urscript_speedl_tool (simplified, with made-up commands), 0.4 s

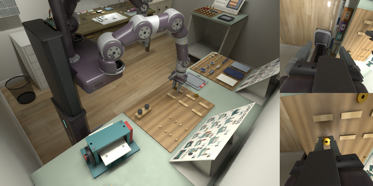R 285 762 861, 1 100 0, 77 0 -64, 25. L 31 532 1053, 0 100 0, 70 0 -71, 94. Base. Camera 1679, 3 69 72, 100 -5 0

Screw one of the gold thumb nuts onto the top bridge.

right: speedl(in_tool([-0.232, -0.021, -0.056, 0.00, 0.00, -0.25]), a=5)
right: rq_move(211)
left: speedl(in_tool([0.000, 0.000, 0.000, 0.00, 0.00, 0.00]), a=5)
left: rq_move(0)
set_base([0.000, 0.000, 0.000])
